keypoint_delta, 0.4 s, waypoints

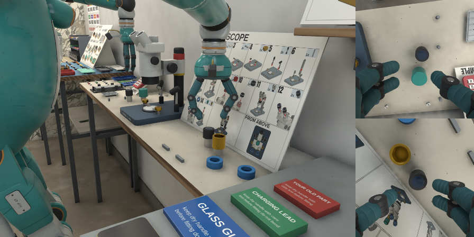R 85 213 696, 0 100 -1, -100 0 9, 44, tips 0 -31 145, 12 30 146, -12 30 147. L -196 157 1146, -1 100 -1, -33 0 95, 39, tips 0 29 145, 12 -27 146, -12 -27 146. Base. Camera 305, 0 31 95, 100 0 0

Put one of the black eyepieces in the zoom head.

R500500500505500500496500501t500500500i500500500m500500500 L490556515501500505502500495t500502500i500497500m500497500
